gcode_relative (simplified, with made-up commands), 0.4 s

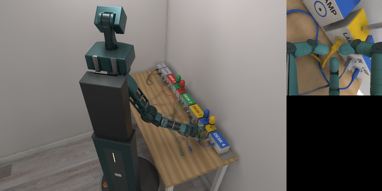R 199 -514 44, 43 -64 -64, -55 -75 38, 22, tips 0 -20 136, 16 9 136, -16 9 136. Base. Camera -833 -400 1287, 71 21 -67, 25 -97 -4

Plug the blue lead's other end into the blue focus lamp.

G91 G1 X-6.6 Y9.4 Z19.7 A2.2 B-0.5 C-5.7 S24.0
